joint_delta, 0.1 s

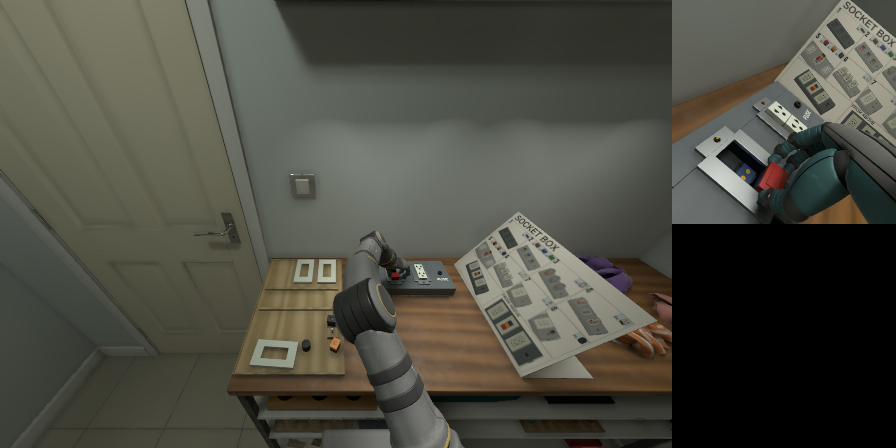R joints -35 54 -49 76 0 55 97, 591 -60 64, 16 0 -99, 0 -100 0, 23, tips 14 20 104, 25 56 105, 5 56 105. Torso joints 536. Base. Camera 27 159 677, 83 0 -56, 0 -100 0

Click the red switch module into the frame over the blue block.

R502508505503503495502485t504541478i492477491m499478490 B500500500
